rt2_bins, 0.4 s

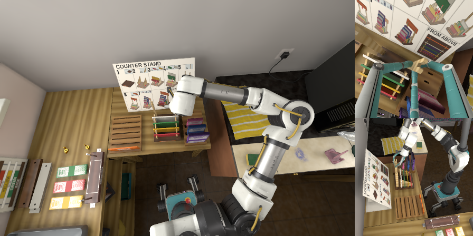R 636 -89 181, 45 0 -90, -14 -99 -7, 4, tips 0 -9 199, 6 6 198, -6 6 198. Camera 287 -19 891, 36 -8 -93, -23 -97 0

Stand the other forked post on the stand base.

0 127 128 125 128 128 128 255 128 128 128 128 128 128 128 128 128
